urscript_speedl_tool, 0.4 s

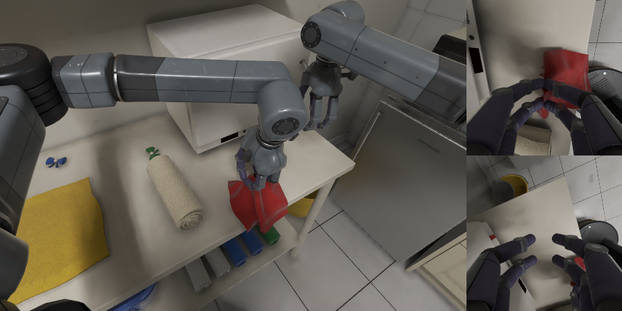R 229 450 562, 0 100 0, 18 0 -98, 29, tips 22 -24 176, 22 24 176, -22 24 176, -22 -24 176. L 54 517 407, -12 97 21, 50 24 -83, 0, tips 21 8 175, 22 -9 175, -22 -10 177, -22 8 174. Head 14 47. Camera 604, 0 73 68, 100 0 0

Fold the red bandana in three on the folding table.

speedl(in_tool([0.000, 0.000, 0.000, 0.00, 0.00, 0.00]), a=5) # right
rq_move(206) # right
set_thumb([0.000, 0.000, 0.000]) # right
set_index([0.000, 0.000, 0.000]) # right
set_middle([0.000, 0.000, 0.000]) # right
set_ring([0.000, 0.000, 0.000]) # right
speedl(in_tool([0.000, -0.001, 0.001, 0.00, 0.00, 0.00]), a=5) # left
rq_move(255) # left
set_thumb([0.000, 0.000, 0.000]) # left
set_index([0.000, 0.000, 0.000]) # left
set_middle([0.000, 0.000, 0.000]) # left
set_ring([0.000, 0.000, 0.000]) # left
set_head([0.00, 0.00])
